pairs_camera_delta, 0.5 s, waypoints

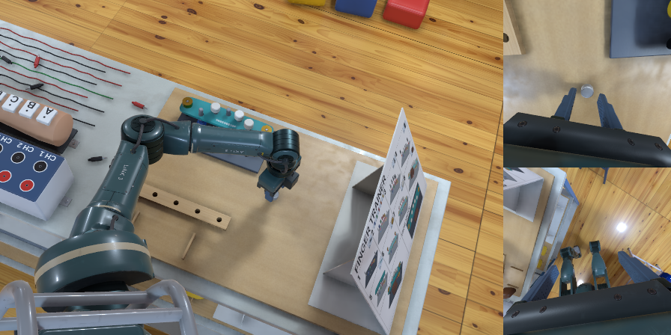R 115 392 812, -7 50 87, 31 83 -45, 110. L 59 56 1324, -6 49 87, 61 -67 42, 40. Base. Camera 1217, 7 -50 -87

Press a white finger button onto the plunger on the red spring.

R: position x=+0 y=+0 z=+0 | L: position x=-1 y=+10 z=+17 rotation rx=+0.5 ry=-0.4 rz=-0.1 | base forward=+0 left=+0 turn_left=+0.0
